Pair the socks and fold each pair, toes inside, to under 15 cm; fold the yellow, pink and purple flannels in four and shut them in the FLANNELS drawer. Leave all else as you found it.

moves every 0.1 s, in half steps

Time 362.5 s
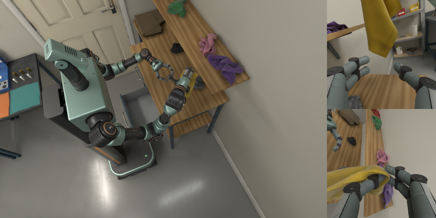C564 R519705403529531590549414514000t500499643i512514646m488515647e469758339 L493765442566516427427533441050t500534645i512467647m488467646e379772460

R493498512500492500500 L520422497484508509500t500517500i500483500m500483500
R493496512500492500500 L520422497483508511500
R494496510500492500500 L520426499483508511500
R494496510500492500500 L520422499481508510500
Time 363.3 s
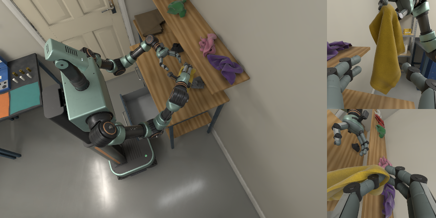C564 R517705410519531593547414519000t500499643i512514646m488515647e469756343 L501732441557507418418508443080t500549645i512452647m488452646e400765465

R493498512500494500500 L518422492486506508500
R494498510500494500500 L517428494486504508500
R495498507500496500500 L508454495492502505500
R496498500500498500500 L501480498
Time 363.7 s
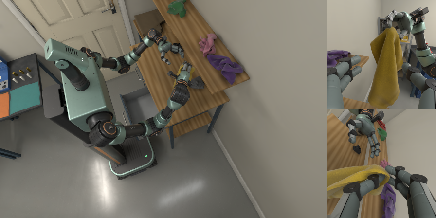C564 R516705412515531594546414521000t500499643i512515646m488514647e469755345 L505721440555504416416500445080t500549645i512452647m488452646e409761466

L496496499
hold
hold
hold
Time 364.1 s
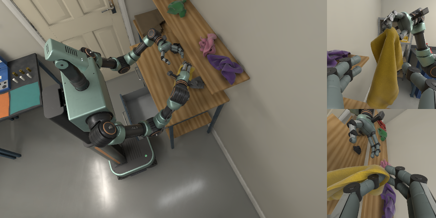C564 R516705412515531594546414521000t500499643i512515646m488514647e469755345 L504720440555503416416500445080t500549645i512452647m488452646e409761466

R501498496 L501500498
R502498494 L501498496
L500498496
hold
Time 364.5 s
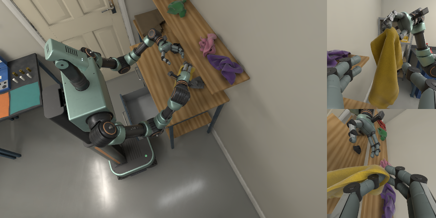C564 R517705411515531594546414521000t500499643i512515646m488514647e469755344 L505721440555503416416500445080t500549645i512452647m488452646e409761466

hold
hold
hold
hold
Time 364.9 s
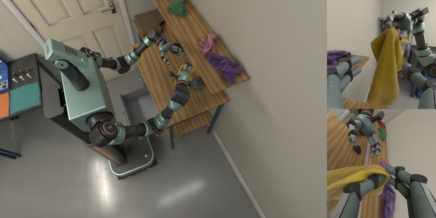C564 R516705411515531594546414521000t500499643i512515646m488514647e469755344 L505721440555503416416500445080t500549645i512452647m488452646e409761466

hold
hold
hold
hold
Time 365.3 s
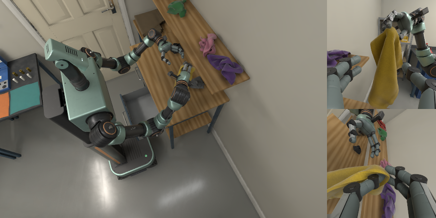C564 R516705411515531594546414521000t500499643i512515646m488514647e469755344 L505721440555503416416500445080t500549645i512452647m488452646e409761466

hold
hold
hold
hold
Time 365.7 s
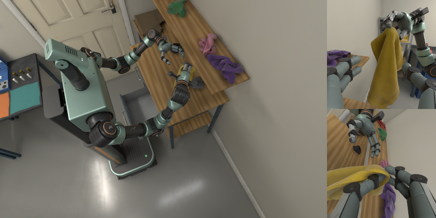C564 R516705411515531594546414521000t500499643i512515646m488514647e469755344 L505721440555503416416500445080t500549645i512452647m488452646e409761466

hold
hold
hold
hold
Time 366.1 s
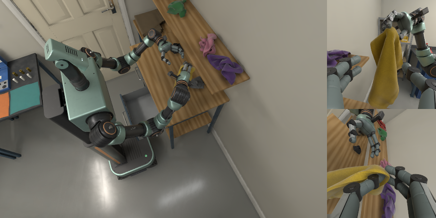C564 R516705411515531594546414521000t500499643i512515646m488514647e469755344 L505721440555503416416500445080t500549645i512452647m488452646e409761466

hold
hold
hold
hold
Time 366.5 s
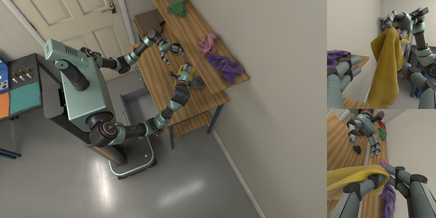C564 R516705411515531594546414521000t500499643i512515646m488514647e469755344 L505721440555503416416500445080t500549645i512452647m488452646e409761466

hold
hold
hold
hold
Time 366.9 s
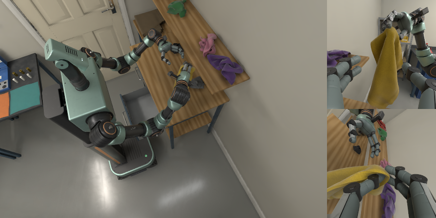C564 R516705411515531594546414521000t500499643i512515646m488514647e469755344 L505721440555503416416500445080t500549645i512452647m488452646e409761466

hold
hold
hold
hold
hold
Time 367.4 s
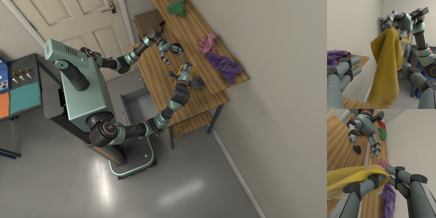C564 R516705411515531594546414521000t500499643i512515646m488514647e469755344 L505721440555503416416500445080t500549645i512452647m488452646e409761466

hold
hold
hold
hold
L500498496t500498500i500501500m500501500
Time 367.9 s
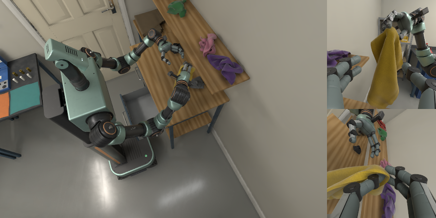C564 R516705411515531594546414521000t500499643i512515646m488514647e469755344 L505721440555503416416500445080t500549645i512452647m488452646e409761466

L505498482500502500500t500494500i500505500m500505500
L511496466
L517496457500504500500i500505500m500505500
L517498457500504500500t500497500i500505500m500505500
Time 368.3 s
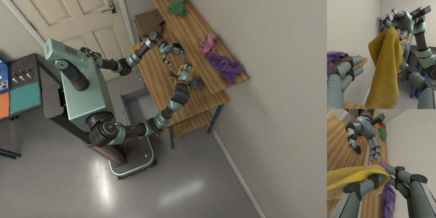C564 R516705411515531594546414521000t500499643i512515646m488514647e469755344 L507720435553503415415500447070t500544645i512457647m488457646e413762461

L516498459t500497500i500502500m500503500
L515498461500502500500t500489499i500508499m500508499
L514498465t500497500i500503500m500503500
L512498468t500490499i500509500m500508500
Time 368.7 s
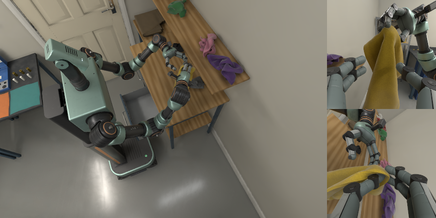C564 R516705411515531594546414521000t500499643i512515646m488514647e469755344 L511721427552503414414500448056t500537645i512463646m488463646e418762453

L512498470t500504501i500498501m500498501
L511498472i500497500
L513498471
L513498473t500502500
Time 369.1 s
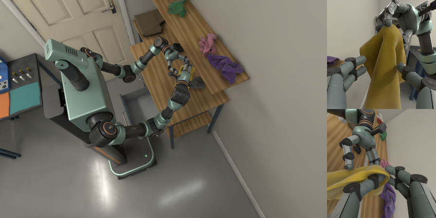C564 R516705411515531594546414521000t500499643i512515646m488514647e469755344 L514721421552503414414500448061t500540646i512462647m488462647e421762447

L507498481
hold
hold
hold
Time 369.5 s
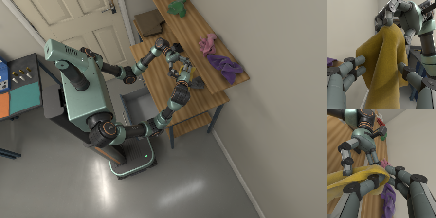C564 R516705411515531594546414521000t500499643i512515646m488514647e469755344 L515721418552503415414500448061t500540646i512461646m488461647e423762444

hold
hold
L496496500
hold
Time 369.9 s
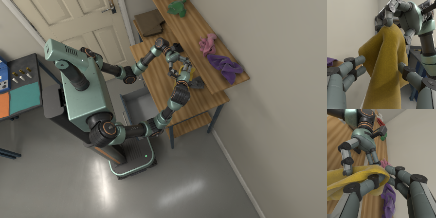C564 R516705411515531594546414521000t500499643i512515646m488514647e469755344 L515721419552503415414500448061t500540646i512461646m488461647e422762445

hold
hold
hold
hold
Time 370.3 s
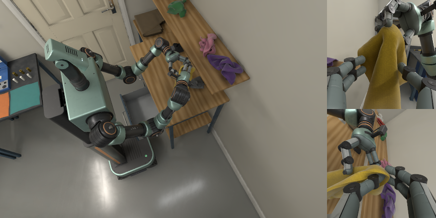C564 R516705411515531594546414521000t500499643i512515646m488514647e469755344 L515720419552503415414500448061t500540646i512461646m488461647e422762445

hold
hold
hold
hold
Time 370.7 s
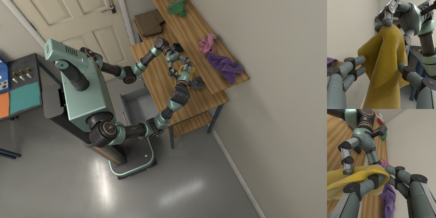C564 R516705411515531594546414521000t500499643i512515646m488514647e469755344 L515720419552503415414500448061t500540646i512461646m488461647e422762445

hold
hold
hold
hold
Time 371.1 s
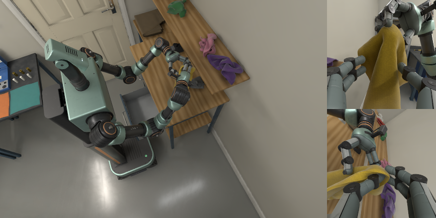C564 R516705411515531594546414521000t500499643i512515646m488514647e469755344 L515720419552503415414500448061t500540646i512461646m488461647e422762445

hold
hold
hold
hold
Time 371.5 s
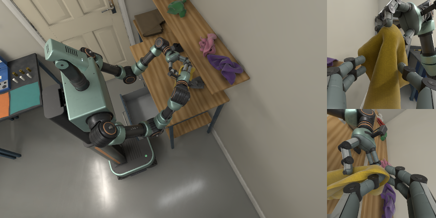C564 R516705411515531594546414521000t500499643i512515646m488514647e469755344 L515720419552503415414500448061t500540646i512461646m488461647e422762445

hold
hold
hold
hold
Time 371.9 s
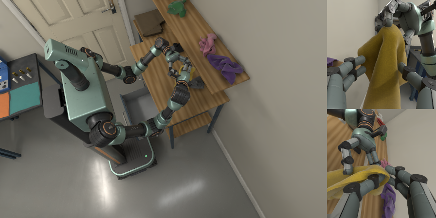C564 R516705411515531594546414521000t500499643i512515646m488514647e469755344 L515720419552503415414500448061t500540646i512461646m488461647e422762445

L496498499t500495500i500505500m500505500
L494498498
Lt500495500i500505500m500505500
L494498498t500495500i500505500m500505500
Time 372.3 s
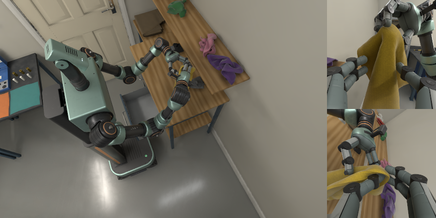C564 R516705411515531594546414521000t500499643i512515646m488514647e469755344 L515720419552503415414500448053t500535646i512465646m488466647e422762445

L494498498t500495500i500505500m500505500
L494498498t500495500i500505500m500506500
L494498498t500494500i500505500m500506500
L495498496t500494500i500505500m500506500
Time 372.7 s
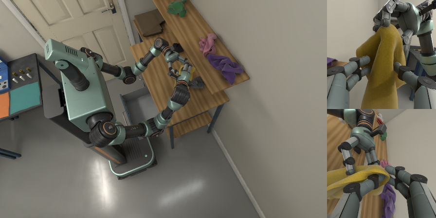C564 R516705411515531594546414521000t500499643i512515646m488514647e469755344 L514720419552503415415500448041t500529646i512471647m488472647e422763445

L495498496t500494500i500505500m500506500
L494498498t500494500i500505500m500506500
L494498498t500494500i500505500m500506500
L494498498t500494500i500505500m500506500
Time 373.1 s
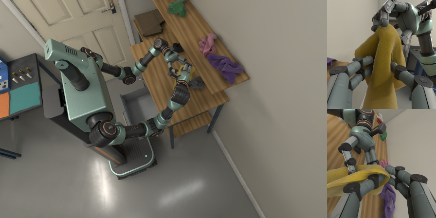C564 R516705411515531594546414521000t500499643i512515646m488514647e469755344 L513720418552503415415500448027t500522646i512477646m488479647e421763444

Lt500494500i500505500m500506500
Lt500494500i500505500m500506500
Lt500494500i500505500m500506500
Lt500494499i500505500m500506499
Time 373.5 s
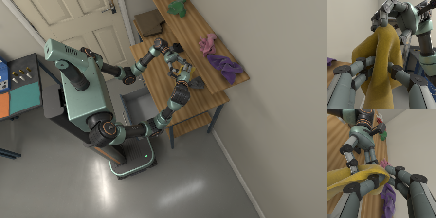C564 R516705411515531594546414521000t500499643i512515646m488514647e469755344 L513720418552503415414500448014t500515646i512482647m488486647e421763444

Lt500494499i500505500m500506499
Lt500494500i500505500m500506500
Li500505500
Lt500495500i500506500m500506500
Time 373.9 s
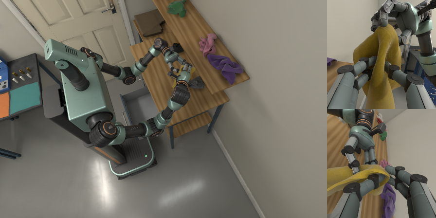C564 R516705411515531594546414521000t500499643i512515646m488514647e469755344 L513720418552503415414500448005t500510646i512486647m488489648e421763444

Lt500498499i500506499m500508498
Li500507499m500509498
Li500508499m500510498
Li500508499
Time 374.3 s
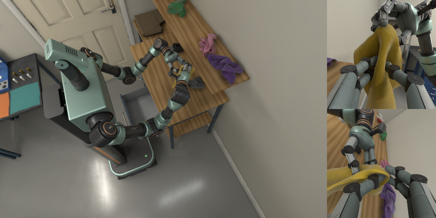C564 R516705411515531594546414521000t500499643i512515646m488514647e469755344 L513720418552503415414500448004t500512647i512490648m488492649e421763444

Li500508499m500504498
Li500509499
Lt500489496i500509496m500511496
Lt500481491i500514492m500518492
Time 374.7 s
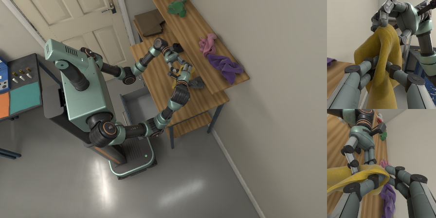C564 R516705411515531594546414521000t500499643i512515646m488514647e469755344 L513720418552503415414500448003t500513647i512493649m488493648e421763444

Lt500473485i500520488m500523488
Li500520489m500522488
Lt500474486
hold
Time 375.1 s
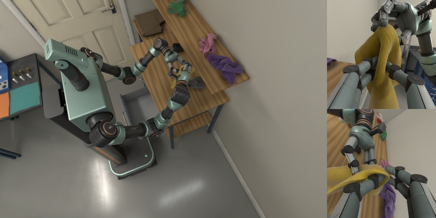C564 R516705411515531594546414521000t500499643i512515646m488514647e469755344 L513720418552503415414500448001t500512646i512492648m488495648e421763444

Rt500511493i500488495m500486494
R496496499t500496499i500498498m500496497
Rt500481502i500506500m500506499
Rt500478503i500509501m500509500
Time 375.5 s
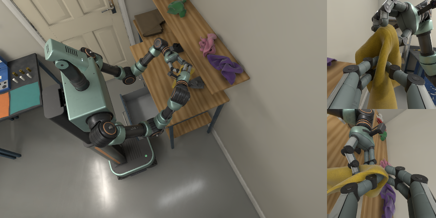C564 R516704411515531594546414521005t500493643i512515645m488514646e469755344 L513720418552503415414500448001t500512646i512492648m488495648e421763444

Rt500479502i500509501m500510501 L496498499
Rt500491501i500505501m500506501
Rt500498500m500502500
R498498499
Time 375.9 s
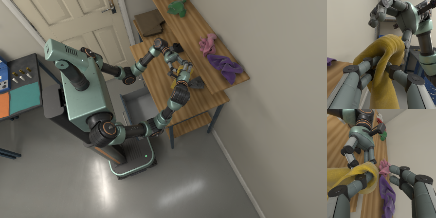C564 R516704411515531594546414521032t500475646i512523646m488523647e469755344 L513720418552503415414500448001t500512646i512492648m488495648e421763444

hold
R498496499
hold
R496496499
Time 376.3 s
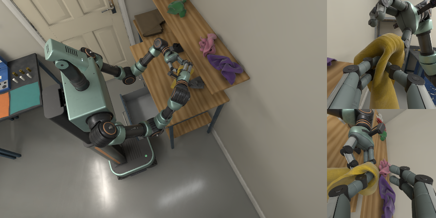C564 R516704411515531594546414521031t500475645i512523647m488523646e470755344 L513720418552503415414500448001t500512646i512492648m488495648e421763444

R495492490
R492488476
R493490463
R493492457
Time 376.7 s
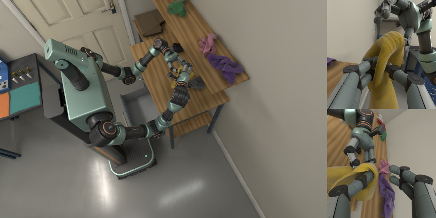C564 R516703407515531594546414521031t500475645i512523647m488523646e472755340 L513720418552503415414500448001t500512646i512492648m488495648e421763444

R493494452
R492496454
R491496456
R491496456
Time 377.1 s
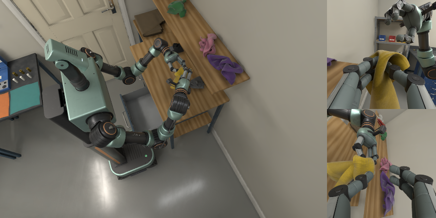C564 R515702398515531594546414521031t500475645i512523647m488523646e475755325 L513720418552503415414500448001t500512646i512492648m488495648e421763444

R495510457502500505500
R499532459503500514500
R501546460505502521500
R501550460505502521500
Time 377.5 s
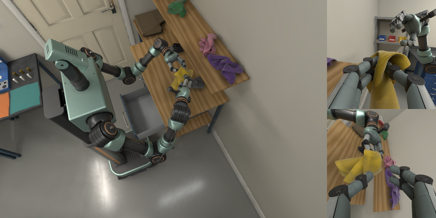C564 R515708389513531594554418519031t500475645i512523647m488523646e473757306 L513720418552503415414500448001t500512646i512492648m488495648e421763444

R500550461505502519500
R500550461505502521500
R500548461505502521500
R500550461505502521500
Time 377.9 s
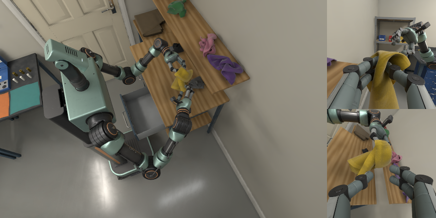C564 R515719381510529595566426515031t500475645i512523647m488523646e466756287 L513720418552503415414500448001t500512646i512492648m488495648e421763444

R498556465506502524500
R496560471508502529500
R497564475509502533500
R495566474509502533500
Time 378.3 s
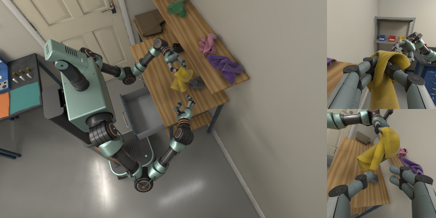C564 R515731374506525597580441510031t500475645i512523647m488523646e457755273 L513720418552503415414500448001t500512646i512492648m488495648e421763444

R495566474507502533500
R495564474507502533500
R495544481507500522500
R495520492503500510500
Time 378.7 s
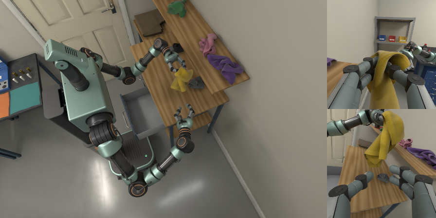C564 R514744369502521598591459507031t500475645i512523647m488523646e450755269 L513720418552503415414500448001t500512646i512492648m488495648e421763444

hold
hold
hold
hold
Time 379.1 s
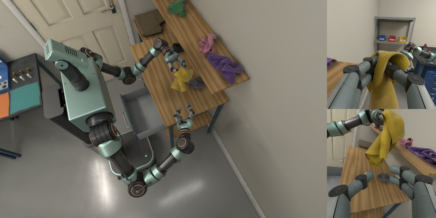C564 R514745369502521598591460507031t500475645i512523647m488523646e450755269 L513720418552503415414500448001t500512646i512492648m488495648e421763444

hold
R495496502
hold
hold
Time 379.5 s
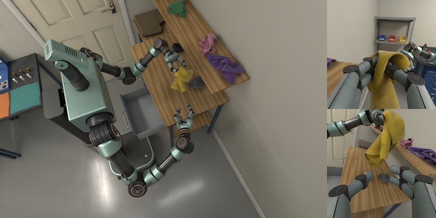C564 R514744369502521598591460507031t500475645i512523647m488523646e450755269 L513720418552503415414500448001t500512646i512492648m488495648e421763444

R497498501
hold
hold
hold
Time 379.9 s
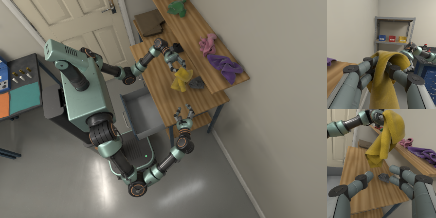C564 R514744369502521598591460507031t500475645i512523647m488523646e450755269 L513720418552503415414500448001t500512646i512492648m488495648e421763444

hold
hold
hold
hold
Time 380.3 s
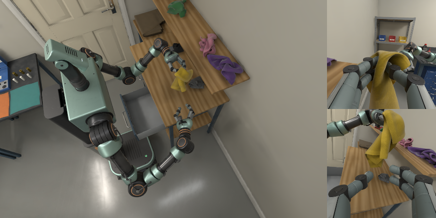C564 R514744369502521598591460507031t500475645i512523647m488523646e450755269 L513720418552503415414500448001t500512646i512492648m488495648e421763444

hold
R494508515506506490500t500497500i500503500m500503500
R491516529512512479500m500504500
R491520535515516473500t500497500i500503500
